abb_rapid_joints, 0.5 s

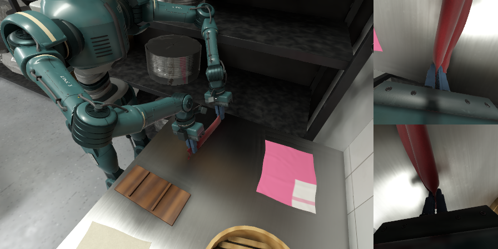R joints 77 24 -105 97 -121 72 2, 474 -73 908, 27 -5 -96, 95 -17 28, 6. L joints 85 36 -114 95 68 -55 149, 513 162 907, 27 -4 -96, -95 17 -27, 5. Torso joints 497. Base. Camera 646 -554 1522, -28 67 -69, 91 41 3
T_ROB_R: MoveAbsJ [77.5,23.5,-104.7,96.7,-121.3,72.4,2.3], vmax, fine, tool0;
T_ROB_R: g_MoveTo 5.6;
T_ROB_L: MoveAbsJ [85.2,35.8,-114.0,94.7,67.7,-55.1,149.1], vmax, fine, tool0;
T_ROB_L: g_MoveTo 5.2;
Set_torso [497.3];
Set_base [0.0,0.0,0.0];

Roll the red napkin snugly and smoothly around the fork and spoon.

T_ROB_R: MoveAbsJ [75.8,21.7,-108.0,91.1,-136.3,68.0,6.9], vmax, fine, tool0;
T_ROB_R: g_MoveTo 0.2;
T_ROB_L: MoveAbsJ [80.6,32.9,-113.3,88.1,51.4,-46.7,157.0], vmax, fine, tool0;
T_ROB_L: g_MoveTo 0.0;
Set_base [-0.1,-0.2,0.0];
